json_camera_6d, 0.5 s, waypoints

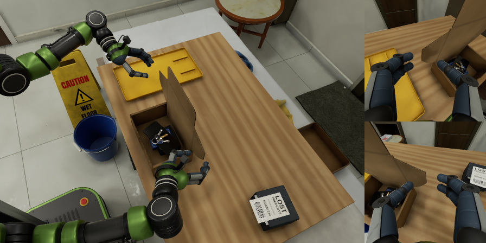R 40 120 793, 58 -25 77, 72 60 -35, 48, tips 0 -33 146, 12 32 147, -12 32 147. L -136 -203 988, 84 40 37, -16 83 -53, 48, tips 0 33 145, 12 -32 146, -12 -32 147. Base. Camera 1775, 4 -53 -85
{"right": {"position": [0.040, 0.120, 0.793], "rotation": [0.377, -0.761, -0.529, 0.721, 0.599, -0.348], "gripper": 0.048, "thumb": [0.000, -0.033, 0.146], "index": [0.012, 0.032, 0.147], "middle": [-0.012, 0.032, 0.147]}, "left": {"position": [-0.136, -0.203, 0.988], "rotation": [0.525, -0.384, -0.760, -0.164, 0.830, -0.533], "gripper": 0.048, "thumb": [0.000, 0.033, 0.145], "index": [0.012, -0.032, 0.146], "middle": [-0.012, -0.032, 0.147]}, "base": [0.000, 0.000, 0.000]}

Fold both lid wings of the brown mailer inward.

{"right": {"position": [0.056, 0.109, 0.824], "rotation": [0.281, -0.823, -0.494, 0.864, 0.441, -0.244], "gripper": 0.048, "thumb": [0.000, -0.033, 0.146], "index": [0.012, 0.032, 0.147], "middle": [-0.012, 0.032, 0.147]}, "left": {"position": [-0.105, -0.185, 1.002], "rotation": [0.525, -0.380, -0.761, -0.172, 0.829, -0.533], "gripper": 0.048, "thumb": [0.000, 0.033, 0.145], "index": [0.012, -0.032, 0.146], "middle": [-0.012, -0.032, 0.147]}, "base": [0.000, 0.000, 0.000]}
